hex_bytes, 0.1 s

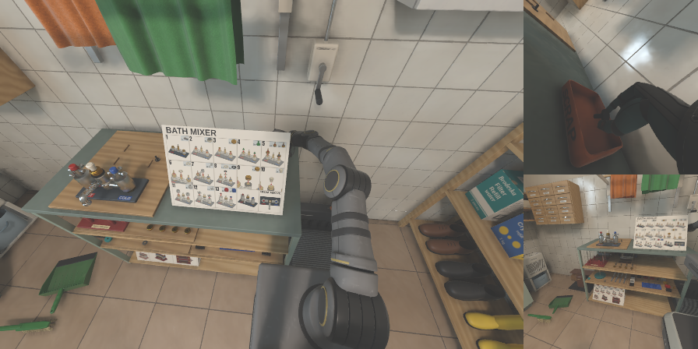R 51 606 693, -33 88 33, -62 -47 63, 9, tips 12 24 105, 13 55 105, 5 38 53. Base. Camera 1405, 0 77 63, 100 0 0

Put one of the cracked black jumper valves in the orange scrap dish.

7FB7F6814800800800FFF800800800800800800800800800800800800
